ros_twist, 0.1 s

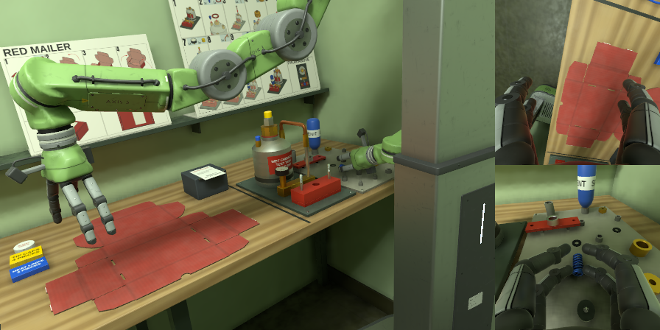R 349 -56 31, 93 -1 -38, -1 -100 0, 14, tips 19 -16 144, 18 14 143, -18 15 144, -18 -15 144. L 72 763 179, 0 0 -100, 92 40 0, 126, tips 18 74 147, 18 -74 147, -18 -74 147, -18 74 147. Base. Camera -633 701 458, 88 -35 -31, -41 -91 -12

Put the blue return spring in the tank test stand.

right_twist: {linear: {x: -0.001, y: 0.001, z: -0.009}, angular: {x: 0.00, y: 0.00, z: 0.00}}
right_gripper: {position: 0.027}
right_thumb: {thumb_x: 0.000, thumb_y: -0.013, thumb_z: 0.009}
right_index: {index_x: 0.000, index_y: 0.017, index_z: 0.007}
right_middle: {middle_x: 0.000, middle_y: 0.022, middle_z: 0.008}
right_ring: {ring_x: 0.000, ring_y: -0.023, ring_z: 0.008}
left_twist: {linear: {x: 0.000, y: 0.000, z: 0.000}, angular: {x: 0.00, y: 0.00, z: 0.00}}
left_gripper: {position: 0.126}
left_thumb: {thumb_x: 0.000, thumb_y: 0.000, thumb_z: 0.000}
left_index: {index_x: 0.000, index_y: 0.000, index_z: 0.000}
left_middle: {middle_x: 0.000, middle_y: 0.000, middle_z: 0.000}
left_ring: {ring_x: 0.000, ring_y: 0.000, ring_z: 0.000}
cmd_vel: {linear: {x: 0.000, y: 0.000}, angular: {z: 0.00}}
